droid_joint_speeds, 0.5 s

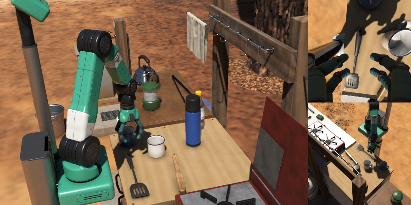R joints -48 19 132 0 30 38, 285 253 155, -1 -1 -100, 98 19 -1, 45, tips 18 -31 146, 18 30 147, -18 30 147, -18 -30 147. Torso joints 907. Camera 89 -1239 1072, 18 88 -45, 97 -23 -5

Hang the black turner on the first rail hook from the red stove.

[-0.05, 0.46, 0.15, -0.04, -0.62, 0.39, 0.63, 0.000, 0.000, 0.000, 0.000, 0.000, 0.000, 0.000, 0.000, 0.000, 0.000, 0.000, 0.000, 0.000]
